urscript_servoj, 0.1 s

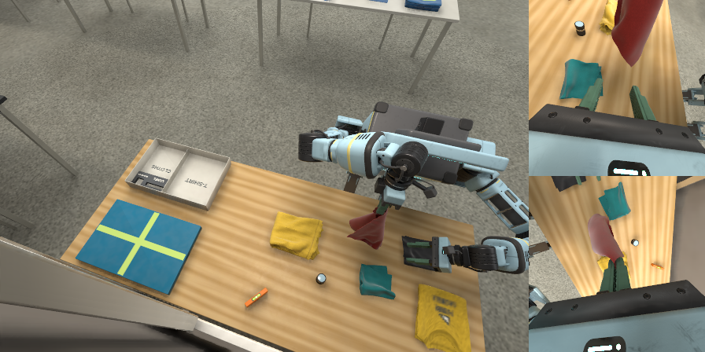R joints 160 23 -77 85 113 -113 -21, 466 -105 394, 21 2 -98, 98 0 21, 2. L joints 110 52 -67 115 114 -60 -33, 470 87 153, -1 -78 -62, -100 1 0, 49. Torso joints 312. Base. Camera 908 -321 1136, -51 -19 -84, -32 95 -2
servoj([2.7963, 0.4094, -1.3441, 1.4855, 1.9777, -1.9636, -0.3635]) # right
rq_move(251) # right
servoj([1.9218, 0.9067, -1.1696, 2.0152, 1.9883, -1.0402, -0.5686]) # left
rq_move(141) # left
set_torso([0.312])
set_base([0.000, 0.000, 0.0000])

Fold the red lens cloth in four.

servoj([2.7977, 0.4069, -1.3478, 1.4815, 1.9774, -1.9599, -0.3303]) # right
rq_move(255) # right
